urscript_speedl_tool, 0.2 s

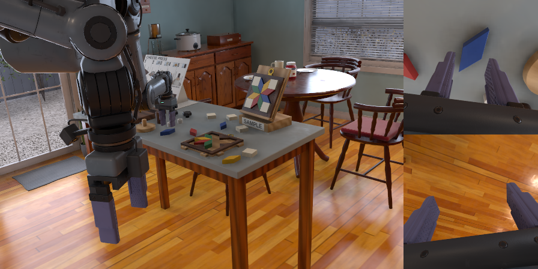R -144 327 549, 0 100 0, 28 0 96, 94. L -194 557 1741, 0 100 0, -85 0 53, 43. Base. Camera 607, -2 34 94, 100 7 0

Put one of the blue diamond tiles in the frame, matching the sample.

speedl(in_tool([0.000, 0.000, 0.000, 0.00, 0.00, 0.00]), a=5) # right
rq_move(0) # right
speedl(in_tool([-0.007, 0.006, 0.053, 0.00, 0.00, 0.00]), a=5) # left
rq_move(138) # left
set_base([0.000, 0.000, 0.00])
